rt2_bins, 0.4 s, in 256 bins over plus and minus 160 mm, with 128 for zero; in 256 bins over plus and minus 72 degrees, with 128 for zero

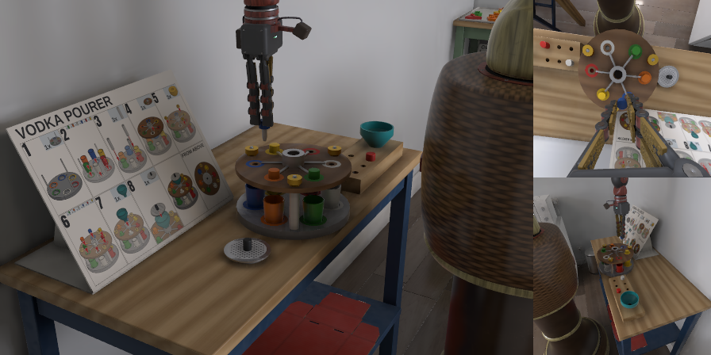R 510 33 1031, -2 -1 -100, -3 100 -1, 19. Camera 37 1176 1448, 35 -84 -41, -93 -38 -1

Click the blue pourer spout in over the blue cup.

0 137 139 102 127 128 132 236
